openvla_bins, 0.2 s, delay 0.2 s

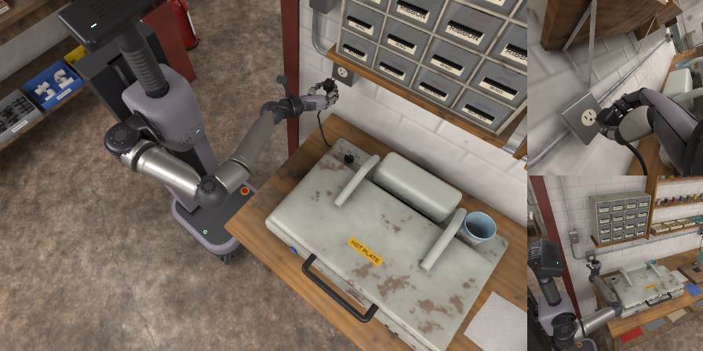R 196 -274 998, 51 -69 52, 86 38 -34, 25, tips 13 21 104, 18 59 105, 3 58 105, -9 56 102. Camera 1049, -9 -46 -88

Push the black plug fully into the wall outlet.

130 126 129 125 130 131 31 128 128 128 128 128 128 128 128 128 128 128 128
